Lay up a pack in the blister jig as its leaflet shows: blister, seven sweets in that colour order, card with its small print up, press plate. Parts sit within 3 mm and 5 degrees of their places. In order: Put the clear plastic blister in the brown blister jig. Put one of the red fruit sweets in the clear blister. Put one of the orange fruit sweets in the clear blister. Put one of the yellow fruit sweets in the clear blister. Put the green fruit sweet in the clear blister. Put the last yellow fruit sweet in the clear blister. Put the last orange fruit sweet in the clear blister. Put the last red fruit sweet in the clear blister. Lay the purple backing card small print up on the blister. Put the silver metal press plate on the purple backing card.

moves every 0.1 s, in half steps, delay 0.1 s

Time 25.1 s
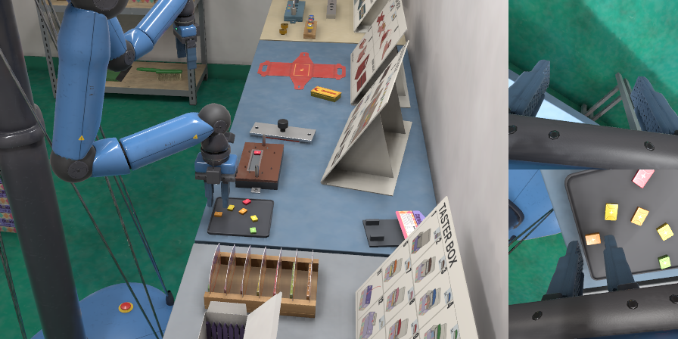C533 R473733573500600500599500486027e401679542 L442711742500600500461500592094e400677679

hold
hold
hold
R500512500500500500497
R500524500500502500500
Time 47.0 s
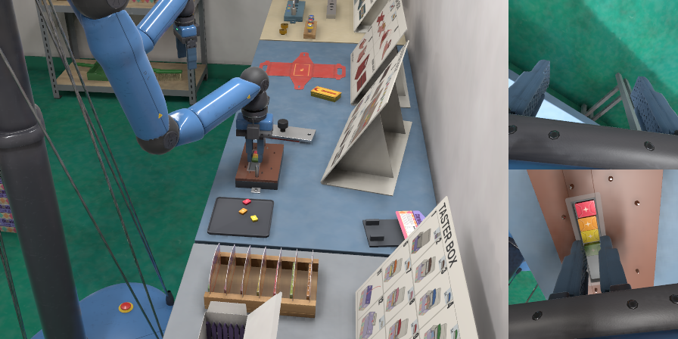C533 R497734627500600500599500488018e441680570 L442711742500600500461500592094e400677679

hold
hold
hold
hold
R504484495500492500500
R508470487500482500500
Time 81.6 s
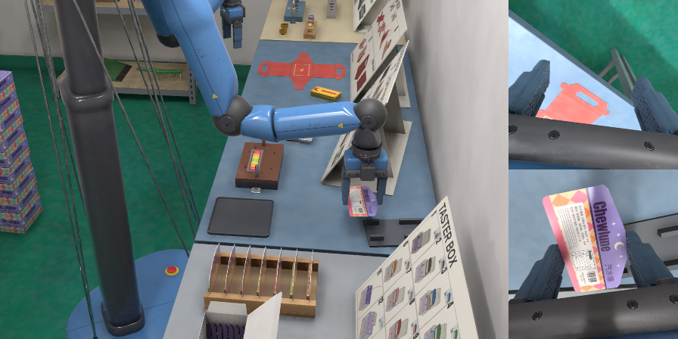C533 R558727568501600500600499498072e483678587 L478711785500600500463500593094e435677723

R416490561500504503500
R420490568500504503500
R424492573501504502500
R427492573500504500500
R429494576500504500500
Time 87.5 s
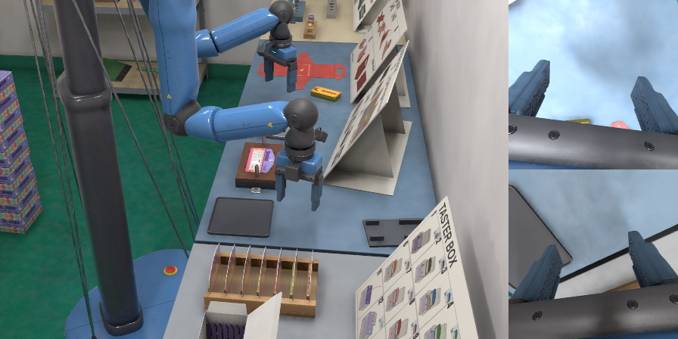C533 R520722559499600500589500455077e453683596 L516719713499600500438499578094e440679700

B467525501
B466525501
B470522501
B479516501
B490508500
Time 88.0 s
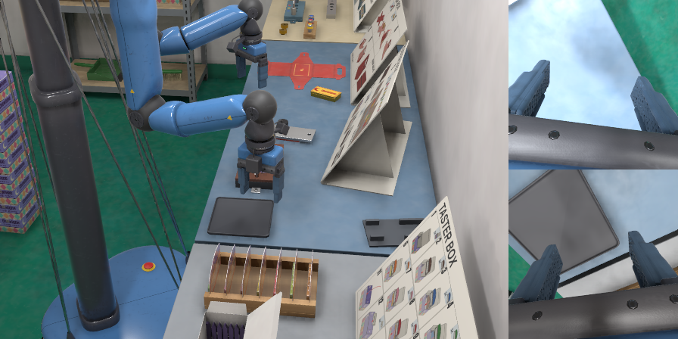C533 R498721566501600500589499455077e433683602 L493718720501600500437500578094e420679705

hold
hold
hold
hold
hold
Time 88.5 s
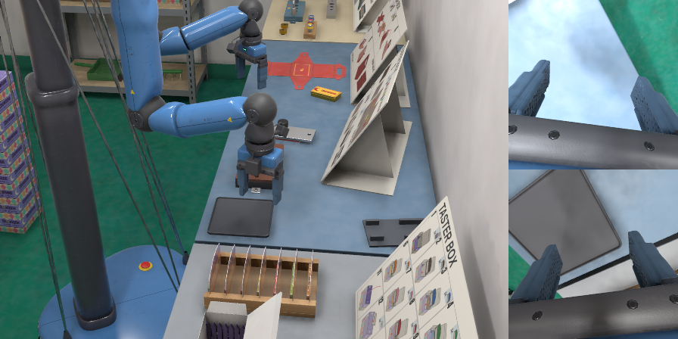C533 R499722566500600500589500455077e430683603 L495719719499600500437500578094e417679706

hold
hold
hold
hold
R504496492500494500500 L508490490500498500500
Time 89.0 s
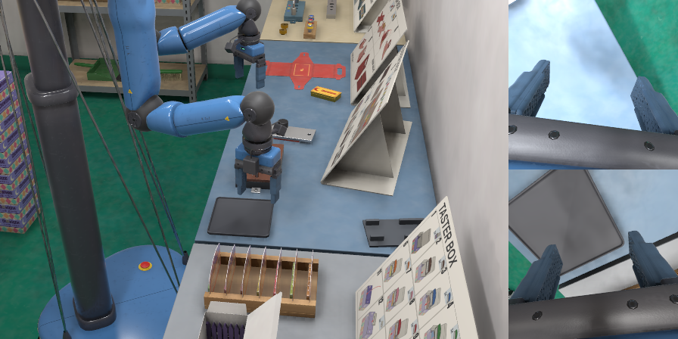C533 R498722566500600500589500455077e430683603 L494718720500600500437500578094e417679706

R509496482500488500500 L516484477500496500490
R525514458500478500500 L533502453500494500500
R540530435500468500500 L547522431500490500477
R548506422500464500500 L550518414500490500500
R552470417500464500500 L548504408500490500484
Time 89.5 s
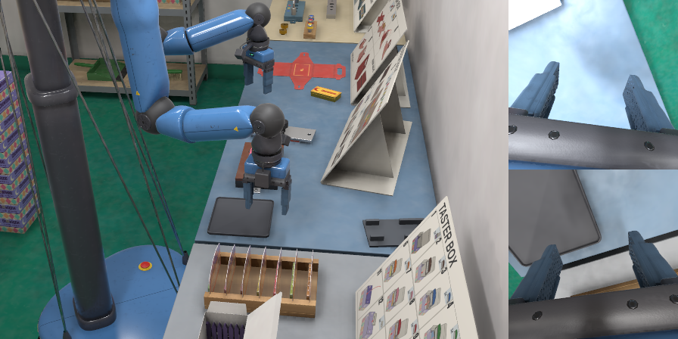C533 R504725555500600500597500474077e437683598 L501720707499600500433499574071e423677704

R553456415500464500500 L544502406499490498500
R551460413499464498500 L542506407499490498500
R551460416499464498500 L540508411499490498500
R550462419498466501500 L538510415499490498500
R542470431498472501500 L530520435500492500500
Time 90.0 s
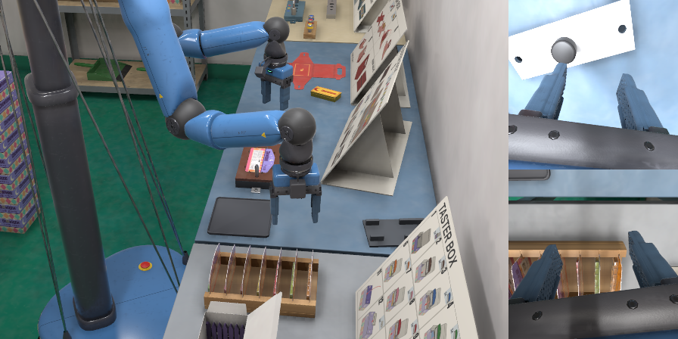C533 R519714531500600500600500509077e457677581 L513721682500600500426500567059e434672696

R530478452499480498500 L520526462500494500497
R514488475499490498500 L509520484
R503494493 L500510497
hold
hold
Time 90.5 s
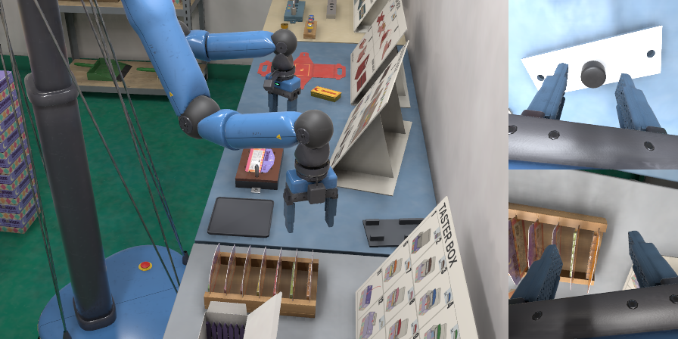C533 R524710522500600500598500521077e466671573 L517726674500600501424499564056e439669691

hold
hold
hold
hold
hold
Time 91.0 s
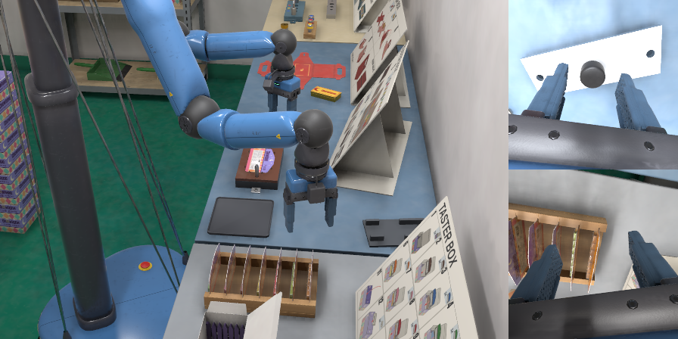C533 R524710522500600500598500521077e465671573 L517726674500600500424499564056e439669691

hold
hold
hold
L498498501
hold
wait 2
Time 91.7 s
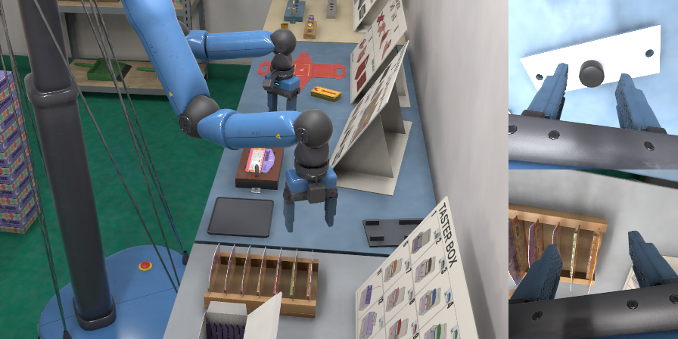C533 R524710522500600500598500521077e465671573 L517726674500600500424500564056e439669691

L503508505500500500490
L507518507
L506524505
L501528502
L500522500
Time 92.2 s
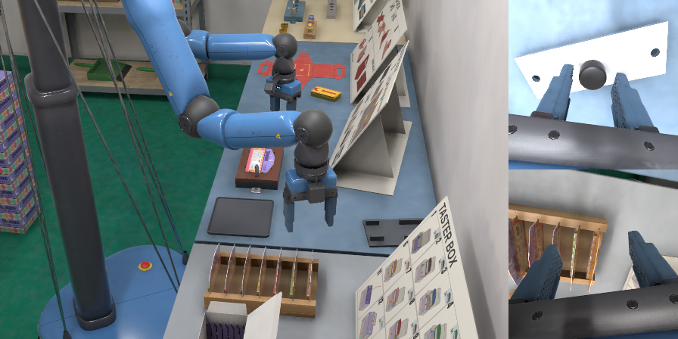C533 R524710522500600500598500521077e465671573 L518730675500600500424499564046e440668692

L500512500
hold
hold
L500500500500500500478
hold
hold
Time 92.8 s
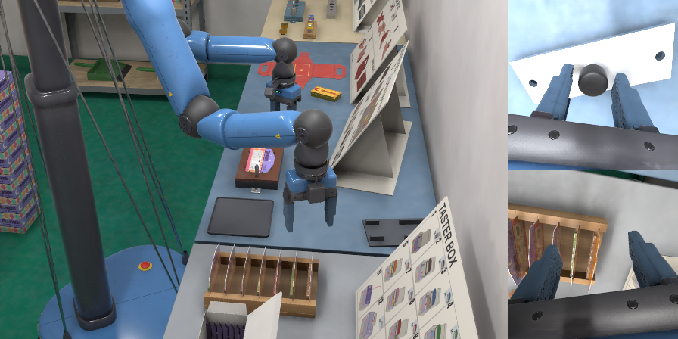C533 R524710522500600500598500521077e465671573 L518733675500600500424499564046e440668692

hold
hold
hold
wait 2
L498478497500506500500
L497460492500516500500
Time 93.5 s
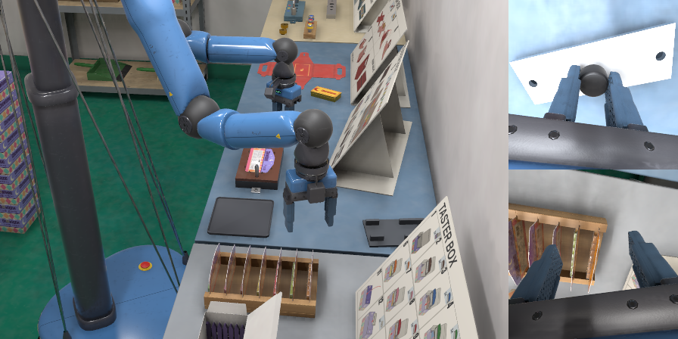C533 R524710522500600500598500521077e465671573 L518733675499600501424499565031e440668692

L495454482499526498500
L489458471500532500500
L486462463500534500500
L486468459500534500500
L485472457500536500500
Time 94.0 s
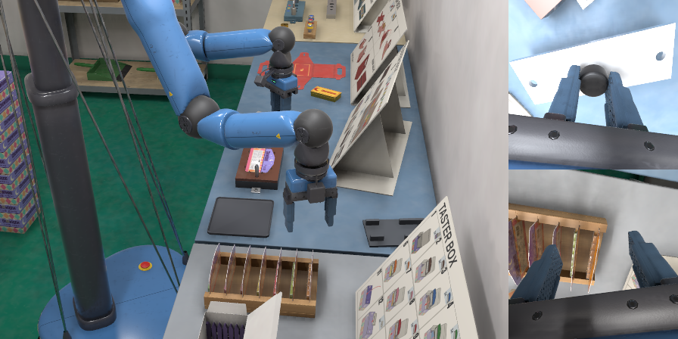C533 R524710522500600500598500521077e465671573 L515722668500600500444500583031e439669690

L486472456500536500500
L486474456500536500500
L485476457498536501500
L484478455498534501500
L484480453500534500500
